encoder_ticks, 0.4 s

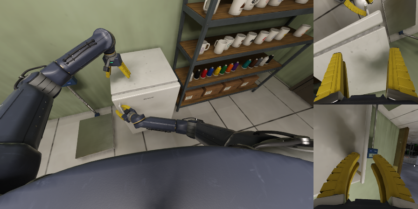R joints 29 7 -76 86 -13 -39 70, 537 214 756, 67 65 -37, -70 72 0, 34. L joints 72 27 -69 82 115 -125 85, 674 168 971, 0 0 -100, 16 99 0, 110. Camera 89 -10 1471, 54 -8 -84, -14 -99 0
2379,2127,1179,3028,1899,1601,2839,34,2866,2351,1269,2977,3362,630,3012,110

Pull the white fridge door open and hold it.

2382,2124,1179,3018,1898,1606,2840,0,2866,2351,1269,2977,3362,630,3011,110
